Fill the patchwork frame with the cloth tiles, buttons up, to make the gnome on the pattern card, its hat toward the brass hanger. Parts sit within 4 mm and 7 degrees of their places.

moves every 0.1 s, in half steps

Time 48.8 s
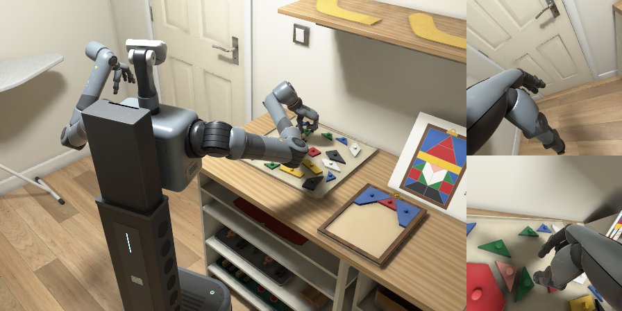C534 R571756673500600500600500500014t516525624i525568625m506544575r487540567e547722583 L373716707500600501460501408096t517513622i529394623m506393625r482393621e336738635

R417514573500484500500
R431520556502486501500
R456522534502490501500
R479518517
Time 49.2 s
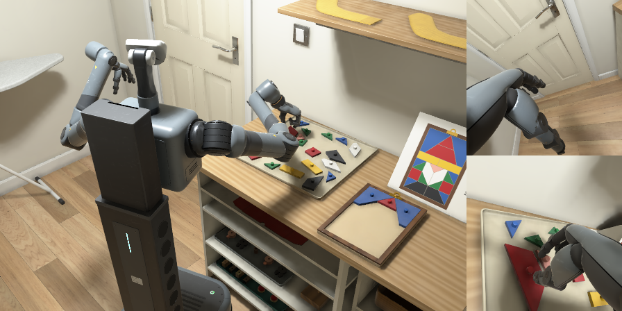C534 R556760685500600500600500510014t516525624i525568625m506544575r487540567e541724593 L373716707501600501460501408096t517513622i529394623m506393625r482393621e336738635

R492510506
R498502501
hold
hold
R501514498t500506500i499493500
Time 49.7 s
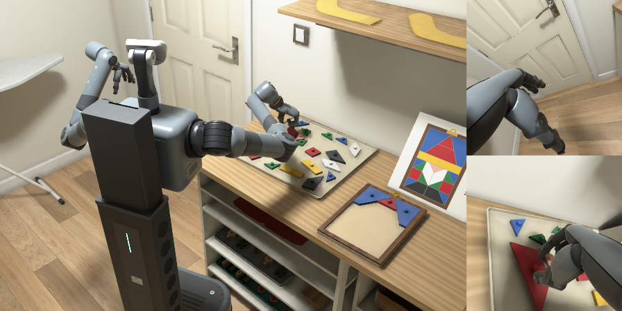C534 R555761686500600500599500510014t516525624i525568625m506544575r487540567e540725594 L373716707501600501460501408096t517513622i529394623m506393625r482393621e336738635

R503526497
R502526499t500506499i499492499
R500518500t500506499i499492499
hold
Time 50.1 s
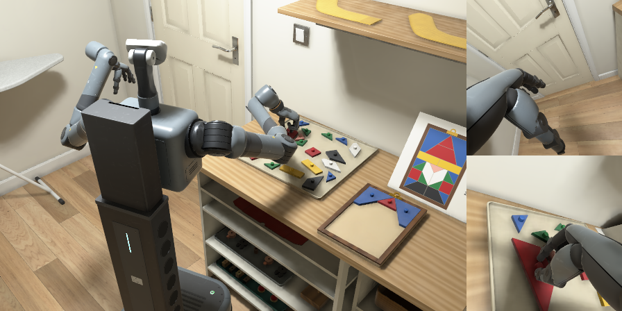C534 R555766686500600500599500510003t516532623i525558625m506544575r487540567e539727593 L373716707501600501460501408096t517513622i529394623m506393625r482393621e336738635

Rt501501500i500498500
Rt501502499i500497498m500500499r500500499
Rm500500497r500500497
Rt500504499i499495498
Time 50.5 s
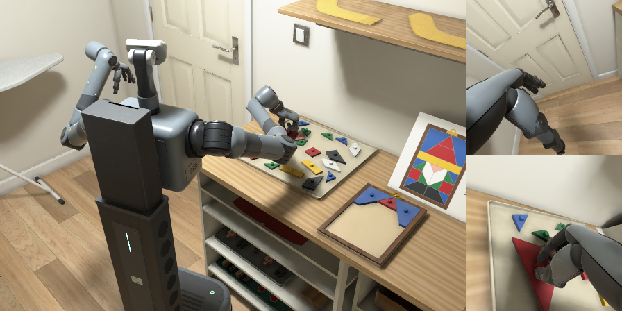C534 R555766686500600500599500510002t517532623i524557624m506544573r487540565e539727593 L373716707501600501460501408096t517513622i529394623m506393625r482393621e336738635

R500498500m500500497r500500497
R500482500m500500498r500501498
R501462498i500496499m500500498e510482501
R504446493500498500500
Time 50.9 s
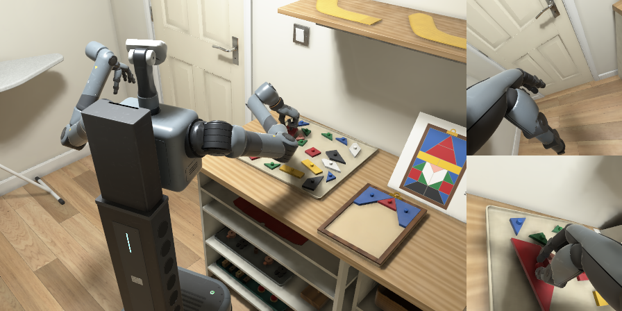C534 R555761686500600500599500510001t516532623i524557625m506544570r487541562e540725593 L373716707501600501460501408096t517513622i529394623m506393625r482393621e336738635

R508444484500494500500
R520460462500488500500
R535482437498482499500
R550494414499476502500
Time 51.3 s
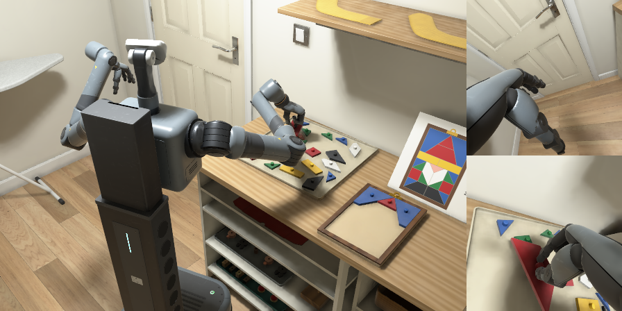C534 R561754676501600500598499521001t516532623i524557625m506544570r487541562e546723584 L373716707501600501460501408096t517513622i529394623m506393625r482393621e336738635

R558498397499472502500e545482369
R560500392499470502500e537466359
R558500391500470500500e525452358
R558500391500470500500
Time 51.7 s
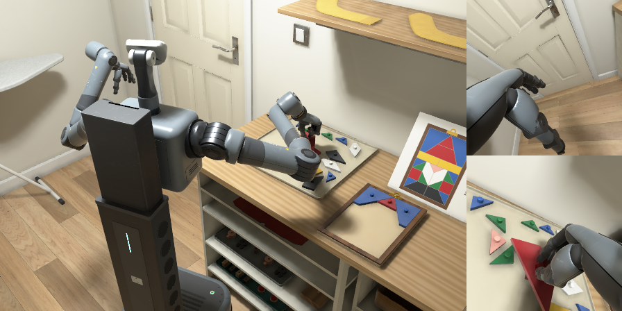C534 R574754652501600501590499543001t516532623i524557625m506544570r487541562e554716554 L373716707501600501460501408096t517513622i529394623m506393625r482393621e336738635

R559500394498470501500
R555500401498472501500e484430386
R547500409499472502500e470478401
R549502407499472502500e457532410
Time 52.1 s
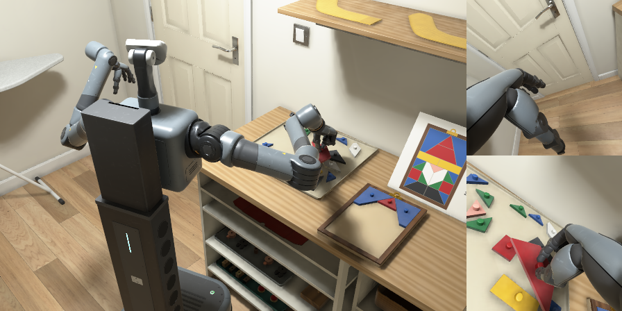C534 R585754631500600500578500562001t516532623i524557625m506544570r487541562e551704528 L373716707501600501460501408096t517513622i529394623m506393625r482393621e336738635

R558502397500472500500e450540415
R561502392498472499500
R560500392498470499500
R560500392498470499500
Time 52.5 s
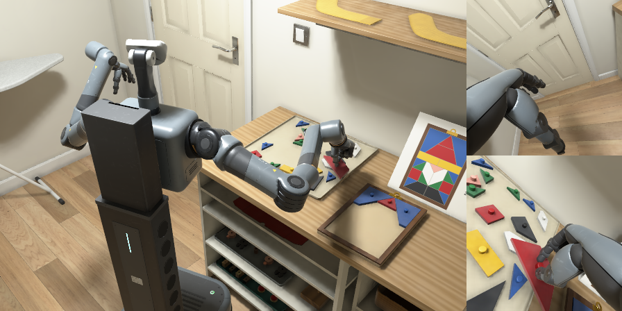C534 R596754611500600500565500576001t516532623i524557625m506544570r487541562e541710511 L373716707501600501460501408096t517513622i529394623m506393625r482393621e336738635

R560500392498470499500
R559500394500468500500
R559500394500468500500t502504499
R561500394498468499500
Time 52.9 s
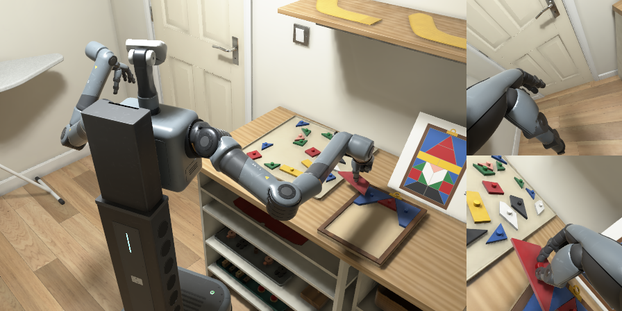C534 R611754584500600501544499590001t516532623i524557625m506544570r487541562e534712504 L373716707501600501460501408096t517513622i529394623m506393625r482393621e336738635

R559500394498468499500
R558500397498470499500
R555504401498472501500
R546510419498476499500
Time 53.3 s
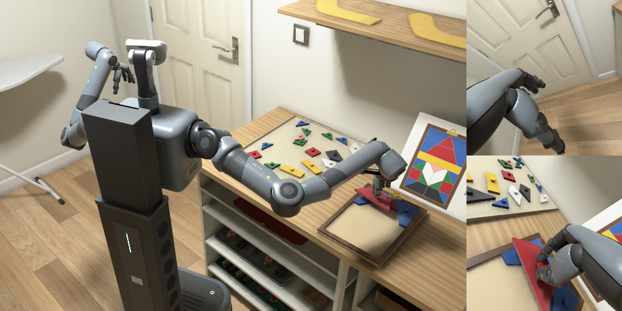C534 R623754562500600500523500597001t517532623i524557625m506544570r487541562e537712508 L373716707501600501460501408096t517513622i529394623m506393625r482393621e336738635

R532520442500482500500
R517522465498490499500
R508518486498496499500
R503512497
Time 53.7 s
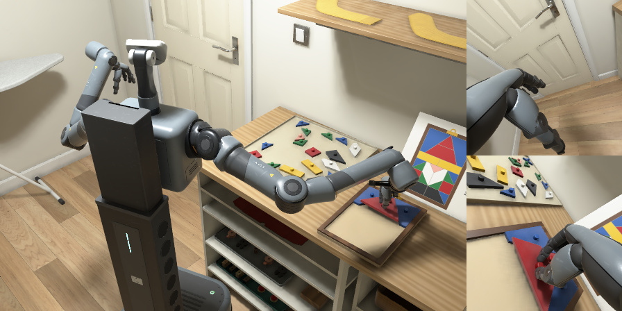C534 R627759555500600500516500599001t517532623i524557625m506544570r487541562e540712512 L373716707501600501460501408096t517513622i529394623m506393625r482393621e336738635

hold
hold
hold
R498500499498498499500
R498500499498494499500
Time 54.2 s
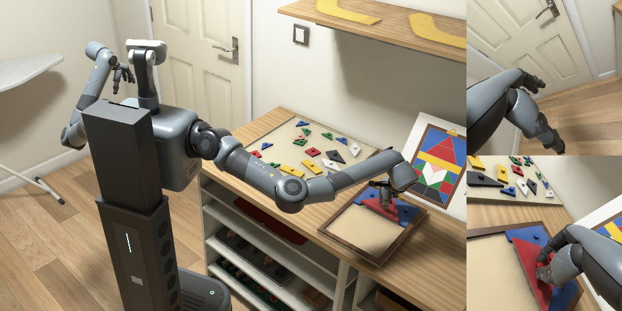C534 R627759555500600500516500599001t517532623i524557625m506544570r487541562e541713512 L373716707501600501460501408096t517513622i529394623m506393625r482393621e336738635

R500502500499492498500
R499504502
R498506499500500500500
R498508499
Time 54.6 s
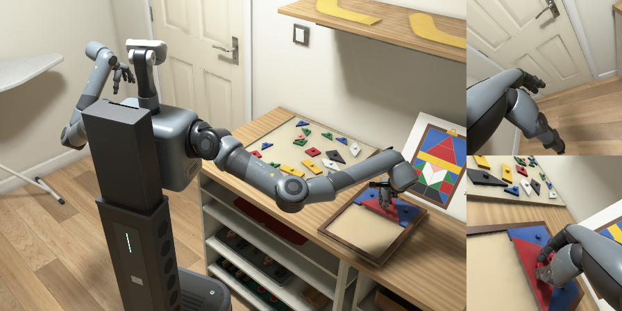C534 R627760556501600499513501599001t517532623i524557625m506544570r487541562e541713512 L373716707501600501460501408096t517513622i529394623m506393625r482393621e336738635

R500510500
R500510500
R501508502
R503506505
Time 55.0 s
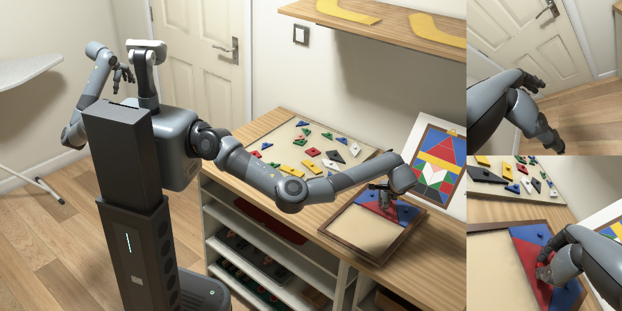C534 R627762556501600499513501599001t517532623i524557625m506544570r487541562e541714513 L373716707501600501460501408096t517513622i529394623m506393625r482393621e336738635

R505504505
hold
R501502502
R502504501
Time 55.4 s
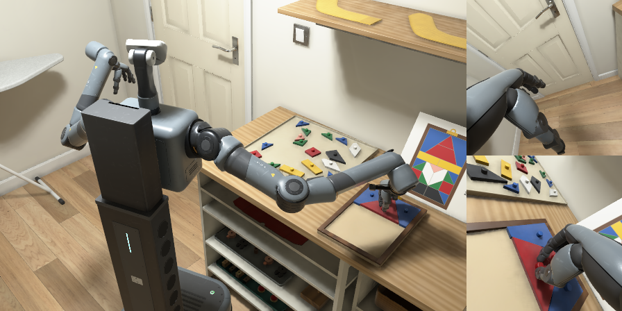C534 R627763557501600499513501599001t517532623i524557625m506544570r487541562e541714514 L373716707501600501460501408096t517513622i529394623m506393625r482393621e336738635

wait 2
Rt500503499
R500500500t500502500i500498500
Rt501500500i500501500
R500498500t500499500
Rt500498500i500502500
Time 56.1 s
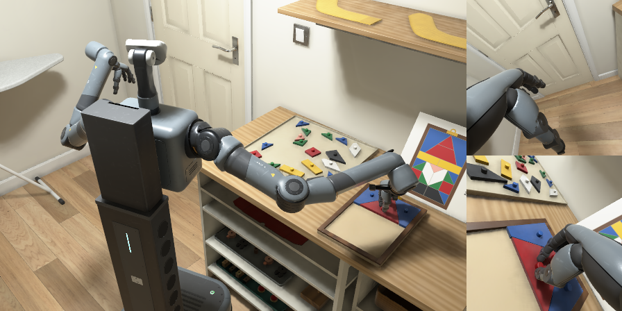C534 R627763556501600499513501599003t517532623i524558625m506544570r487541562e542714514 L373716707501600501460501408096t517513622i529394623m506393625r482393621e336738635

R500498500t500498500i500502500
R500496500t500497500i500504500
R500488500t500494500i501508500m500500502r500500502
R498482501t500496500m500500504r500499503e502486494
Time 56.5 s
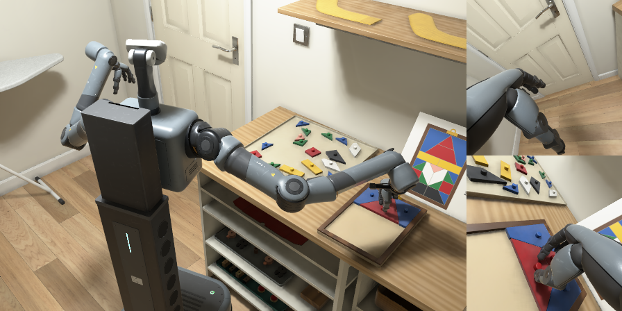C534 R628761557501600499513501599011t517526623i525564625m506544571r487541563e542713514 L373716707501600501460501408096t517513622i529394623m506393625r482393621e336738635

R495472505500498500500r500499503
R487466511i500502500m500500503r500499502
R468476527500496500500
R447490544500492500500r500500501
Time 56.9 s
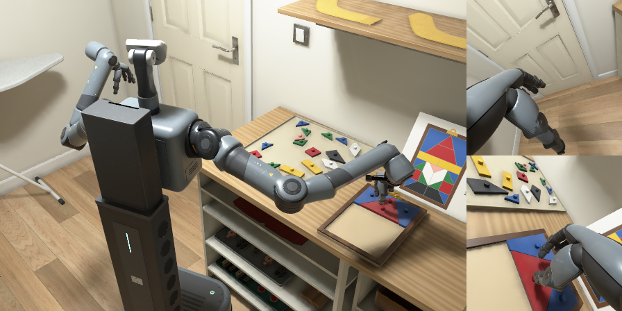C534 R622756561501600499510501599014t517525623i525567625m506544574r487540566e540711511 L373716707500600501460501408096t517513622i529394623m506393625r482393621e336738635

R428496560499488502500
R416498569501486502500e472512472
R410500574502486501500e476508475
R410502576502486501500e482508483
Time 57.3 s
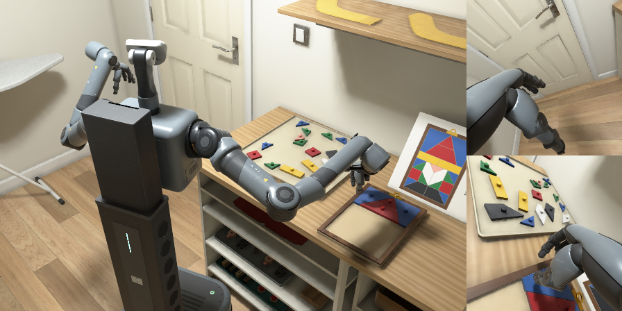C534 R604756576501600499500501600014t516525623i525567625m506544575r487540566e534714505 L373716707500600501460501408096t517513622i529394623m506393625r482393621e336738635

R410500576501486502500e487506488
R412500574501486502500e493504494
R412500576501486502500e498502499
R410502576499486502500e501502502
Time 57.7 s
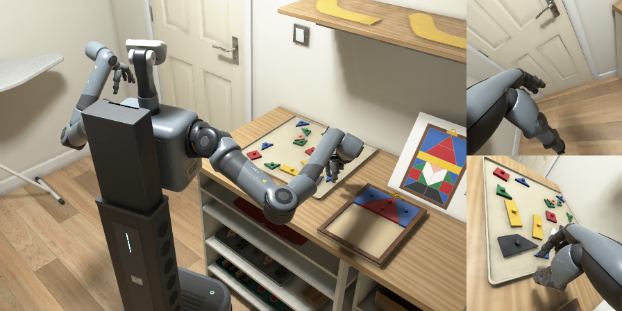C534 R585756593500600499490501599014t516525623i525567625m506544575r487540566e532715503 L373716707500600501460501408096t517513622i529394623m506393625r482393621e336738635

R412500574500486500500e507498506
R412500574502486501500e513494512
R412502574502486501500e518494517
R413506572502486501500e523492523
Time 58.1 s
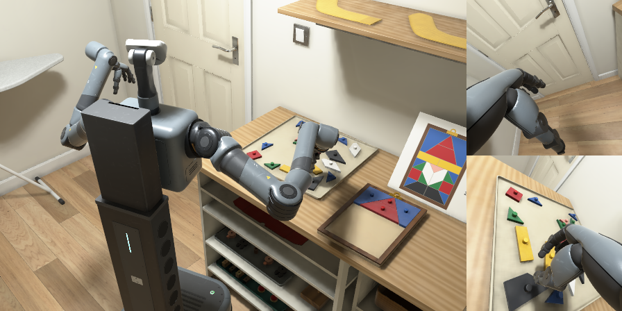C534 R565756609501600499479501598014t516525623i525567625m506544575r487540566e535713506 L373716707500600501460501408096t517513622i529394623m506393625r482393621e336738635

R425512563502488501500e524490525
R439520550502490501500
R460520533
R481516516500498500500
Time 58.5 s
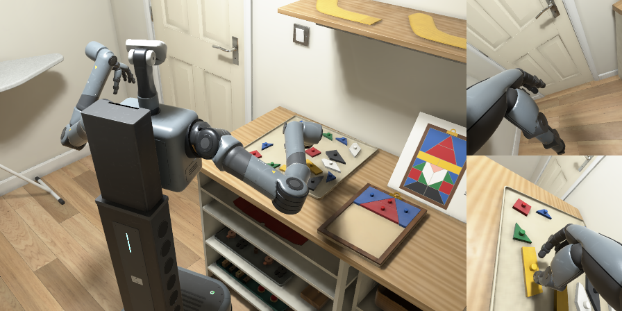C534 R554760618500600500473500596014t517525623i525567625m506544575r487540566e540712510 L373716707501600501460501408096t517513622i529394623m506393625r482393621e336738635

R492508506500498500500
hold
hold
hold
R502512499t500505500i499495500
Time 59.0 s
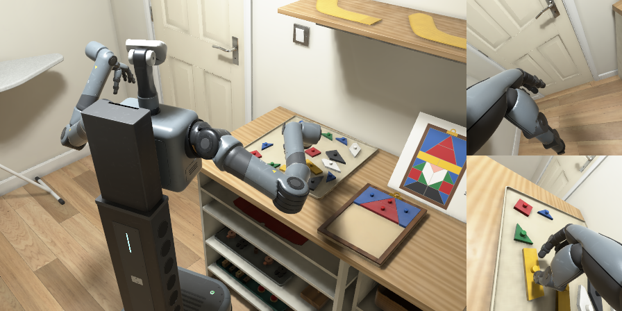C534 R553761619500600500473500596014t517525623i525567625m506544575r487540566e540712511 L373716707501600501460501408096t517513622i529394623m506393625r482393621e336738635

R502524499
R502524501i499495500
R502516501t500504500i499495500
R500508500t500504500i499495500
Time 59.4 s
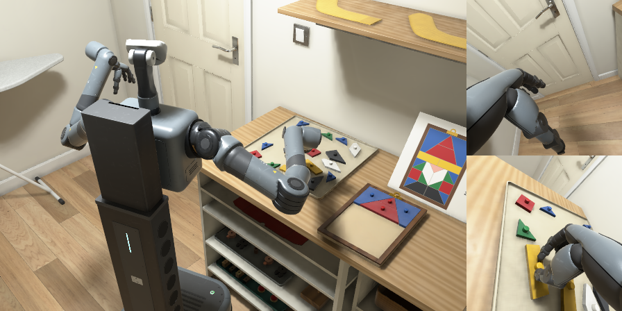C534 R554765619500600500473500596006t517530623i525561625m506544575r487540566e540713511 L373716707501600501460501408096t517513622i529394623m506393625r482393621e336738635

Rt500504500i499494500
Rt500504500i499494500
Rt501502500i500497499
Rt501503499i500496498m500500498r500500498
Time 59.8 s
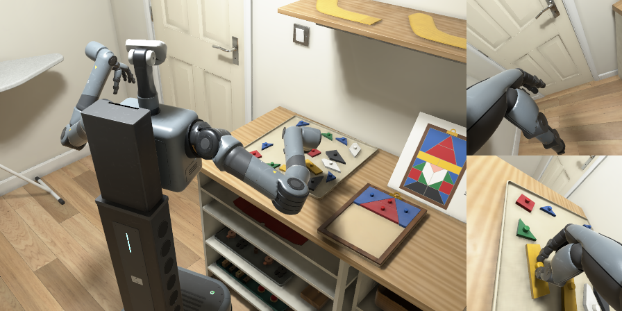C534 R553765619500600500473500596002t516532624i524557626m506544575r487540566e540713511 L373716707501600501460501408096t517513622i529394623m506393625r482393621e336738635

R501498498i500497498m500500497r500500497
R501484498m500500497
R501466498m500500497r500501498
R505452495
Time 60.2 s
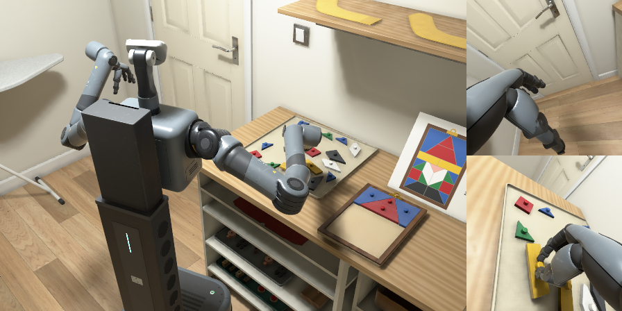C534 R554762619501600500473500596002t517532624i524558625m506544571r487540563e540712511 L373716707501600501460501408096t517513622i529394623m506393625r482393621e336738635

R512446487
R530462466500502500500
R550484445499504502500
R569496425499504502500
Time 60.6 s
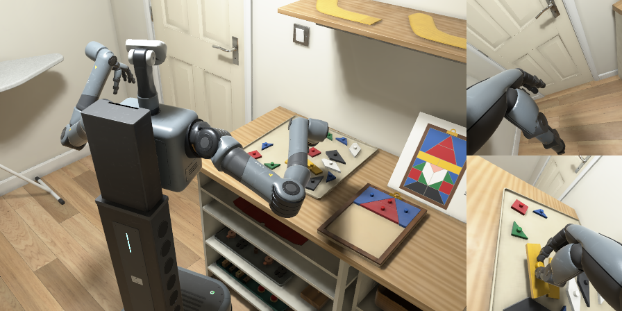C534 R558754614501600500474500596002t517532624i524558625m506544570r487541563e536713507 L373716707501600501460501408096t517513622i529394623m506393625r482393621e336738635

R581498414500504500500e470510472
R585500406500506500500e474504474
R587500407e482502483
R587500407498504499500
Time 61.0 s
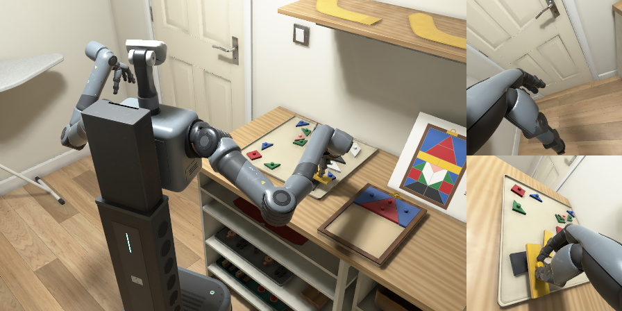C534 R576754594500600501477499597002t517532624i524558625m506544570r487541563e530715502 L373716707501600501460501408096t517513622i529394623m506393625r482393621e336738635

R587502407498506499500
R587502405498506501500
R587500407498506499500
R584502410500506500500e518486511
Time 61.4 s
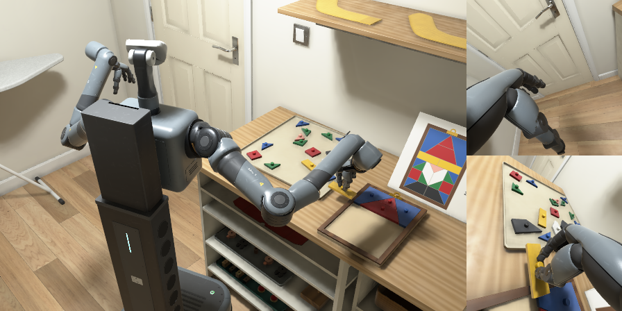C534 R597754571500600501482499598002t517532624i524558625m506544570r487541563e531716502 L373716707501600501460501408096t517513622i529394623m506393625r482393621e336738635

R578506417
R560512437498502499500
R540522457499504498500
R520522478499502498500
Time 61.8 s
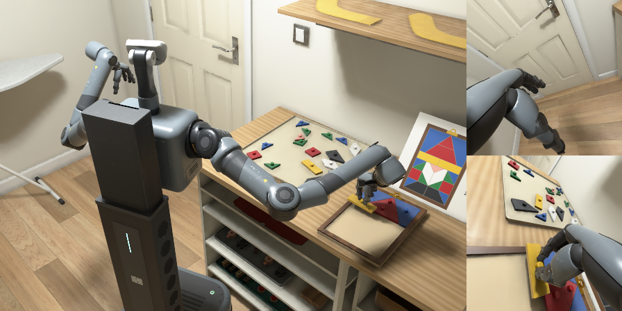C534 R609756558499600501484499599002t517532624i524558625m506544570r487541563e535714505 L373716707501600501460501408096t517513622i529394623m506393625r482393621e336738635

R506516493
R502508501
hold
hold
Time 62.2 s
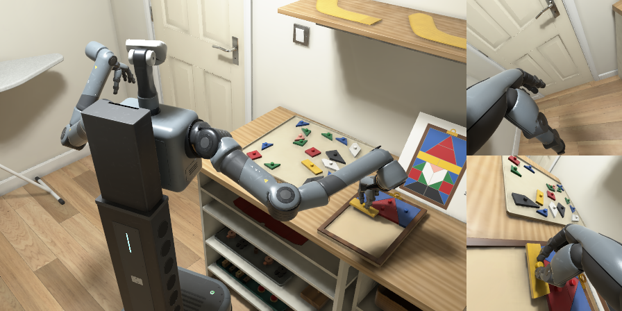C534 R611759556500600500484500599002t517532624i524558625m506544570r487541563e535715506 L373716707501600501460501408096t517513622i529394623m506393625r482393621e336738635

hold
hold
R500502500498496499500
R500506500496492501500
R500508500
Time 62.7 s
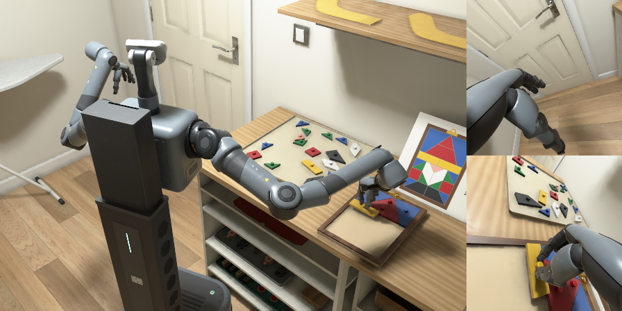C534 R611760556500600499481501598002t517532624i524558625m506544570r487541563e536714507 L373716707501600501460501408096t517513622i529394623m506393625r482393621e336738635

R500510500
R500510500
R499508502
R499506504
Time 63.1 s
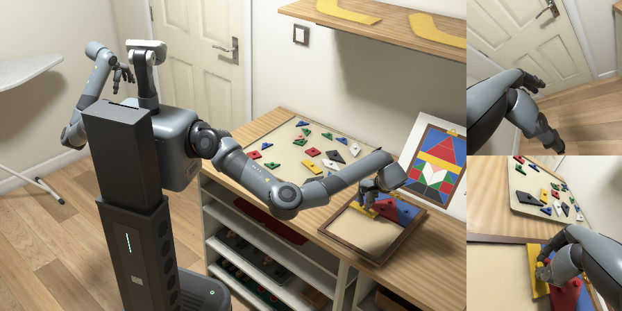C534 R611762556500600498481501598002t517532624i524558625m506544570r487541563e536715507 L373716707501600501460501408096t517513622i529394623m506393625r482393621e336738635

R498506506
R498504506
R501504504
hold
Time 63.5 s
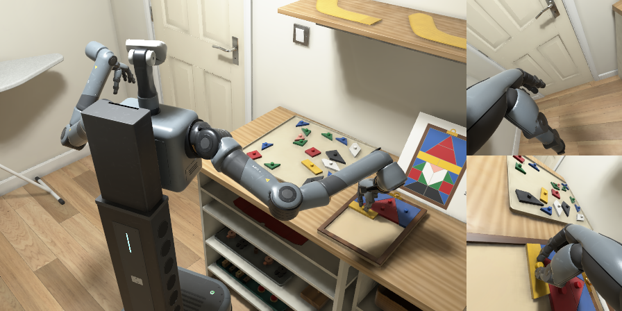C534 R611763557500600498481501598002t517532624i524557625m506544570r487541563e536715507 L373716707501600501460501408096t517513622i529394623m506393625r482393621e336738635

R499504502
hold
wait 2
R500500500t500502500i500499500
Rt499500500i500500501
